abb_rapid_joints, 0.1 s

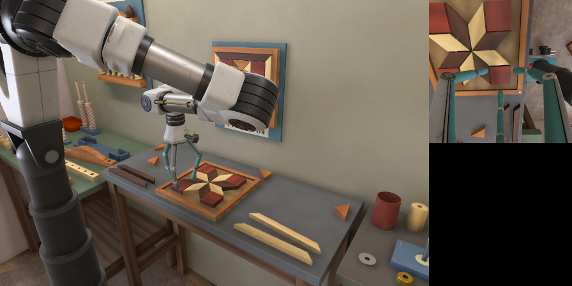R joints 53 50 -93 133 51 -84 -62, 357 -135 50, 0 0 -100, -85 53 0, 69, tips 0 -41 199, 35 20 200, -35 21 200. Torso joints 495. Base. Camera -253 -787 563, 71 58 -40, 62 -78 -4
MoveAbsJ [53.5,49.7,-93.4,132.5,51.2,-83.9,-62.4], vmax, fine, tool0;
g_MoveTo 68.9;
Set_thumb [0.0,-40.9,199.3];
Set_index [35.2,20.5,199.5];
Set_middle [-35.2,20.8,199.7];
Set_torso [495.4];
Set_base [0.0,0.0,0.0];

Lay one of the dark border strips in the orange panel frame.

MoveAbsJ [53.6,44.9,-92.0,132.2,52.3,-87.2,-54.4], vmax, fine, tool0;
g_MoveTo 70.3;
Set_thumb [0.0,-41.1,199.3];
Set_index [36.3,21.0,199.4];
Set_middle [-36.1,21.1,199.7];
Set_base [0.0,-0.1,0.0];
